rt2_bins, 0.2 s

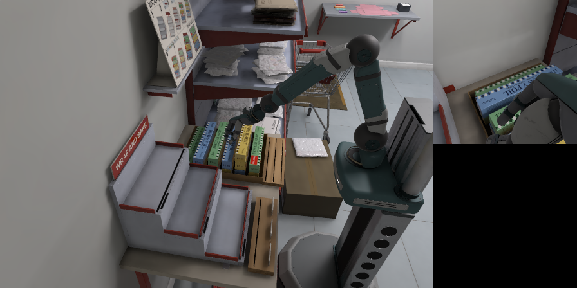R 597 -2 1080, 35 51 -79, 63 -75 -21, 8, tips 15 31 124, 16 62 125, 6 44 75. Base. Camera 458 985 1845, 15 -77 -62, -98 -19 -1

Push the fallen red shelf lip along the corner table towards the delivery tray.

0 128 128 128 128 128 128 235 128 128 128 128 128 128 128 128 128 156 128 128
